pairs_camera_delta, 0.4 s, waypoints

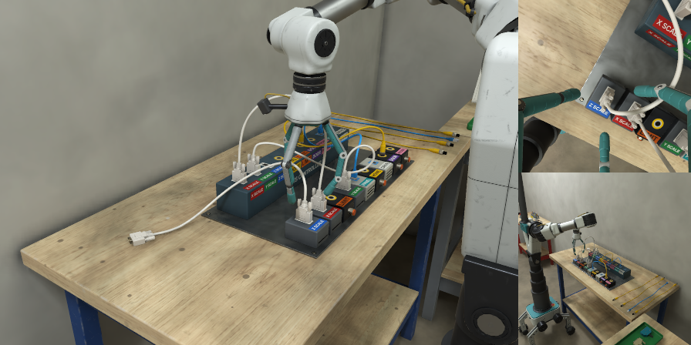R 90 34 932, 0 91 41, 57 -34 75, 83, tips 0 -46 200, 46 27 199, -38 22 199. Base. Camera 532, 0 -91 -41

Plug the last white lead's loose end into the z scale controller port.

position x=+0 y=-3 z=-1 grip=-1 thumb thumb_x=+0 thumb_y=-1 thumb_z=+0 index index_x=-5 index_y=-3 index_z=+1 middle middle_x=-1 middle_y=+1 middle_z=+0 | base forward=+0 left=+0 turn_left=+0.0
